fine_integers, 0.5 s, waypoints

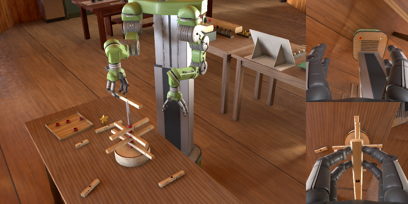R 632 22 369, 0 0 -100, -94 35 0, 20, tips 18 -17 146, 18 18 146, -18 18 146, -18 -17 146. L 252 173 90, 0 0 -100, 0 -100 0, 126, tips 18 74 147, 18 -74 147, -18 -74 147, -18 74 147. Base. Camera 1846 909 1131, -76 -43 -48, -46 89 -6
63180,2184,36853,17883,-25829,-25,1968,1817,-1728,14576,1842,1840,14607,-1842,1831,14555,-1842,-1738,14591,25202,17316,8994,31405,0,-33,12610,1842,7401,14657,1842,-7408,14654,-1842,-7408,14654,-1842,7408,14653,0,0,0

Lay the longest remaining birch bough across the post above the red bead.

63184,2097,28208,17875,-25828,-30,507,1819,180,13679,1842,-1157,13205,-1842,-966,13253,-1842,1069,13283,25204,17309,8992,31414,-1,-34,12610,1842,7401,14657,1842,-7410,14652,-1842,-7410,14652,-1842,7409,14652,-5,2,1
